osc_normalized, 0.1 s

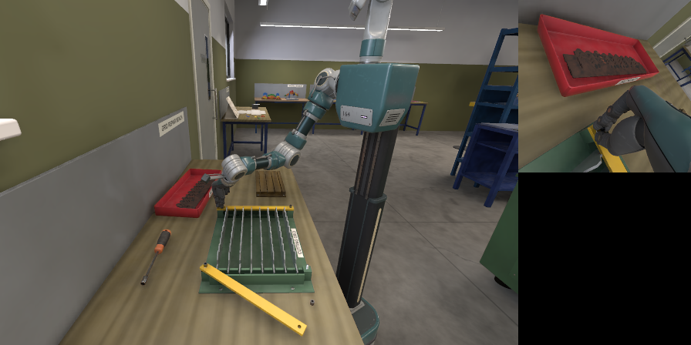R 539 -230 60, -1 -1 -100, 7 -100 1, 1, tips 13 36 125, 23 49 125, 6 56 125, -10 43 56, -22 42 51. Base. Camera 841 584 553, -47 -79 -38, -86 51 2

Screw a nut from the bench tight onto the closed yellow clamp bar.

[0.002, -0.003, 0.003, 0.001, -0.001, 0.022, 0.92, -0.001, -0.006, 0.001, 0.000, 0.006, 0.000, 0.000, 0.000, 0.000, 0.000, 0.000, 0.000, 0.000, 0.000, 0.000, 0.000, 0.000, 0.000]
